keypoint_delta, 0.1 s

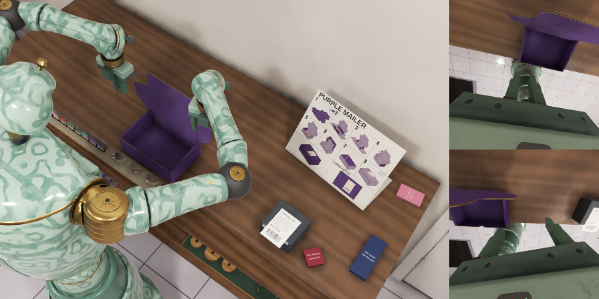R -25 1232 895, 0 100 -1, 93 0 -36, 84. L -302 1182 1021, 1 100 0, 80 0 -60, 19. Base. Camera 1493, 2 83 56, 100 -2 0

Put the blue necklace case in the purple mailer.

R525482507498499495501499504 L500467499500501500500501500 B500500500
